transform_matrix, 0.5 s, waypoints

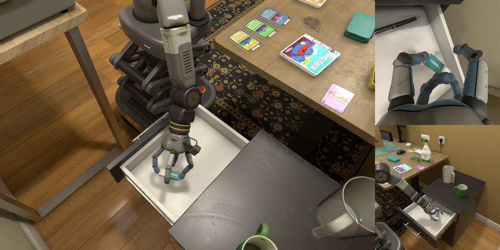R 388 449 87, 62 34 -71, 48 -87 0, 58, tips 0 -31 123, 47 0 123, 0 40 123, 17 0 79. Camera 558 659 769, -40 -36 -84, -69 73 2
matrix: 0.621 0.484 0.616 0.388 0.342 -0.875 0.343 0.449 0.705 -0.002 -0.709 0.087; gripper: 0.058; thumb: 0.000 -0.031 0.123; index: 0.047 0.000 0.123; middle: 0.000 0.040 0.123; ring: 0.017 0.000 0.079

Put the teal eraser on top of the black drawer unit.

matrix: 0.502 0.644 0.577 0.334 0.483 -0.763 0.431 0.517 0.718 0.062 -0.694 0.143; gripper: 0.043; thumb: 0.000 -0.024 0.121; middle: 0.000 0.030 0.122
